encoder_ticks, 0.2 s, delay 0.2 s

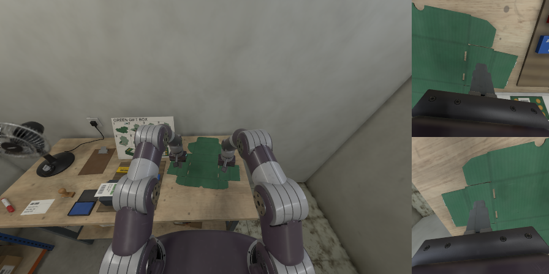R joints -10 40 29 76 0 37 16, 503 -112 82, -1 0 -100, 10 99 -1, 0. L joints -2 52 8 83 0 37 -4, 531 168 84, 0 0 -100, 11 99 0, 0. Torso joints 834. Base. Camera 27 1 814, 73 1 -69, 1 -100 0
1934,2502,2372,2907,2045,2463,2232,0,2020,2638,2138,2997,2051,2466,2001,0,834,0,0,2048

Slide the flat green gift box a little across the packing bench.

1937,2595,2392,2858,2044,2396,2230,0,2020,2721,2167,2956,2052,2393,2000,0,834,0,0,2048
